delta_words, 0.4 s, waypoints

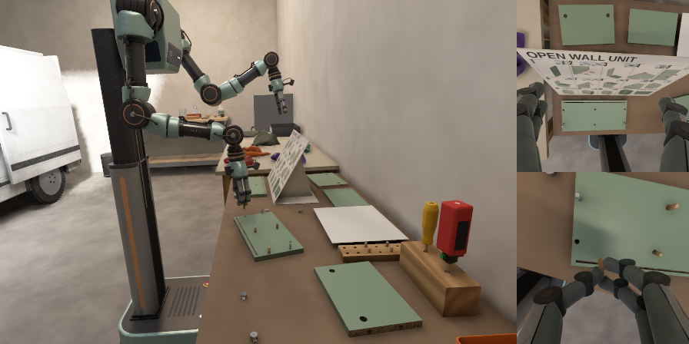R -74 365 998, 6 100 -6, 46 -9 -89, 0, tips 0 -7 145, 12 8 147, -12 1 144. L 116 84 1451, 22 97 -8, 2 -9 -100, 126, tips 0 75 145, 12 -74 147, -12 -74 147. Base. Camera 458, -1 25 97, 100 4 0

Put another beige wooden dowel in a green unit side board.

R down 18 away 44 tipnear 1 cw 1 tipright 1t500508495i500488495m500496498 L right 0 tipaway 0 B500500500
